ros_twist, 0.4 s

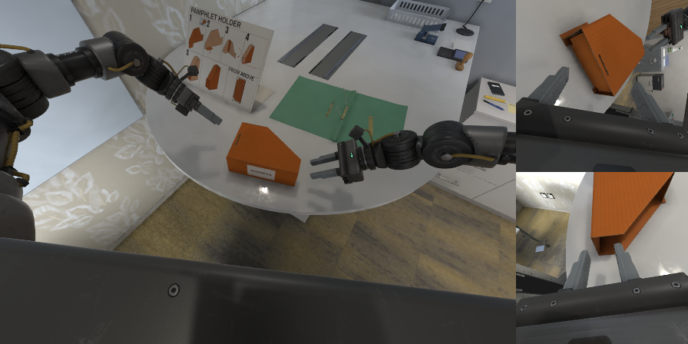R 455 -125 1140, 3 83 -56, 100 -3 0, 38. L 580 195 1184, -14 -78 -62, -67 -38 63, 95. Base. Head 6 57. Camera 119 7 1620, 54 6 -84, 11 -99 0

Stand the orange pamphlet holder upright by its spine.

right_twist: {linear: {x: -0.054, y: -0.011, z: -0.001}, angular: {x: 0.07, y: 0.00, z: -0.27}}
right_gripper: {position: 0.038}
left_twist: {linear: {x: 0.000, y: 0.000, z: 0.000}, angular: {x: 0.00, y: 0.00, z: 0.00}}
left_gripper: {position: 0.095}
cmd_vel: {linear: {x: 0.000, y: 0.000}, angular: {z: 0.000}}
head: {pan: 0.00, tilt: 0.00}
